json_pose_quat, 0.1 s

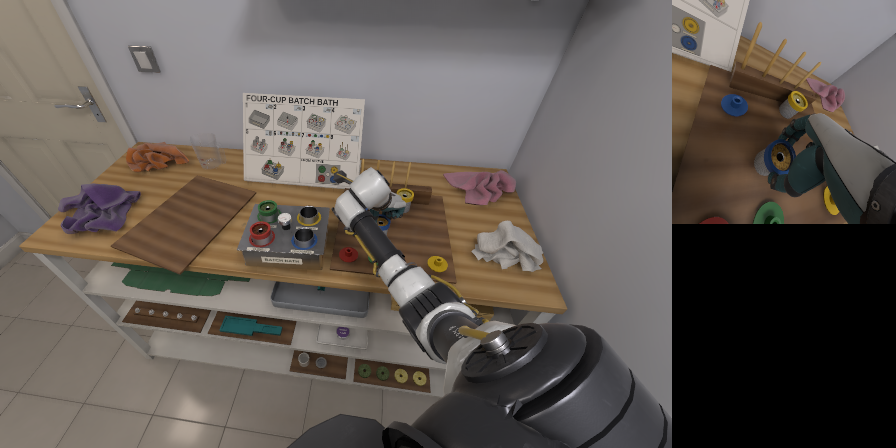R 487 -541 72, 0 0 -100, 26 -96 0, 48, tips 15 16 124, 24 78 125, 6 78 125, -10 40 64, -21 39 58. Base. Head -37 45. Camera 57 -55 695, 57 -43 -71, -60 -80 0
{"arm": {"position": [0.487, -0.541, 0.072], "rotation": [0.001, -0.991, -0.133, -0.001], "gripper": 0.048, "thumb": [0.015, 0.016, 0.124], "index": [0.024, 0.078, 0.125], "middle": [0.006, 0.078, 0.125], "ring": [-0.010, 0.040, 0.064], "little": [-0.021, 0.039, 0.058]}, "base": [0.000, 0.000, 0.000], "head": [-0.648, 0.779]}

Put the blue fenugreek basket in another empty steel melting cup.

{"arm": {"position": [0.491, -0.529, 0.090], "rotation": [0.002, -0.992, -0.129, -0.001], "gripper": 0.032, "thumb": [0.016, 0.033, 0.121], "index": [0.023, 0.069, 0.124], "middle": [0.006, 0.070, 0.123], "ring": [-0.010, 0.040, 0.061], "little": [-0.020, 0.039, 0.056]}}
